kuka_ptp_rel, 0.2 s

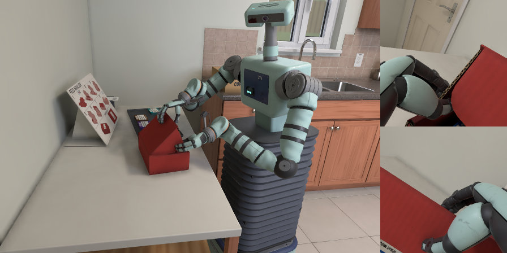R joints 50 23 -40 118 40 -107 103, 519 -10 961, 32 28 -91, 95 -6 31, 43, tips 12 11 105, 18 66 105, 3 69 106. L joints 26 24 -43 119 -7 -98 171, 517 113 909, 84 -41 -35, -44 -90 0, 4, tips 13 -30 104, 17 -47 106, 4 -47 106. Torso joints 228. Base. Camera 860 999 1359, -38 -85 -36, -92 39 5

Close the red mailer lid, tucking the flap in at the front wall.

R: PTP_REL {A1 -0.06, A2 -0.01, A3 -0.06, A4 0.04, A5 -0.08, A6 0.01, A7 0.03}
R: GRIP(45.8)
R: SET_thumb({thumb_x -0.5, thumb_y -2.9, thumb_z 0.0})
R: SET_index({index_x 0.0, index_y 2.7, index_z 0.0})
R: SET_middle({middle_x 0.0, middle_y 1.1, middle_z 0.0})
L: PTP_REL {A1 -1.97, A2 -0.67, A3 0.05, A4 1.42, A5 -1.60, A6 0.17, A7 -0.96}
L: GRIP(18.2)
L: SET_thumb({thumb_x 0.0, thumb_y 7.5, thumb_z 0.1})
L: SET_index({index_x 0.0, index_y -8.7, index_z -0.3})
L: SET_middle({middle_x 0.0, middle_y -8.2, middle_z 0.0})
